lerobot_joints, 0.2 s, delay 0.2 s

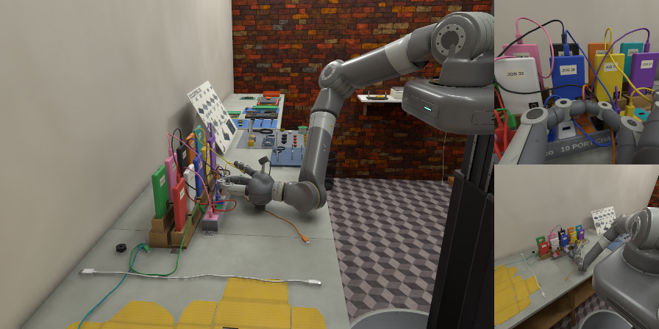R joints 57 105 35 102 -5 -109 87, 664 -152 876, 95 -31 4, -31 -95 -10, 0, tips 0 2 161, 30 126 155, 0 19 166, -30 127 155. Torso joints 909. Base. Camera 583 951 1338, 0 -94 -34, -100 1 -1
{"j1.pos": 56.6, "j2.pos": 105.1, "j3.pos": 35.3, "j4.pos": 101.7, "j5.pos": -5.2, "j6.pos": -109.4, "j7.pos": 87.2, "grip.pos": 0, "thumb_x.pos": 0.0, "thumb_y.pos": 2.2, "thumb_z.pos": 161.0, "index_x.pos": 30.3, "index_y.pos": 126.1, "index_z.pos": 155.4, "middle_x.pos": 0.0, "middle_y.pos": 19.4, "middle_z.pos": 166.2, "ring_x.pos": -30.3, "ring_y.pos": 126.6, "ring_z.pos": 155.0, "t1.pos": 909.1, "forward.pos": 0.0, "left.pos": 0.0, "turn_left.pos": 0.0}

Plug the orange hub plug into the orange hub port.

{"j1.pos": 56.2, "j2.pos": 106.2, "j3.pos": 34.5, "j4.pos": 100.5, "j5.pos": -5.3, "j6.pos": -109.5, "j7.pos": 88.2, "grip.pos": 0, "thumb_x.pos": 0.0, "thumb_y.pos": 15.3, "thumb_z.pos": 149.1, "index_x.pos": 30.3, "index_y.pos": 126.4, "index_z.pos": 155.2, "middle_x.pos": 0.0, "middle_y.pos": 0.8, "middle_z.pos": 157.3, "ring_x.pos": -30.3, "ring_y.pos": 126.0, "ring_z.pos": 155.6, "t1.pos": 909.7, "forward.pos": 0.0, "left.pos": 0.0, "turn_left.pos": 0.0}
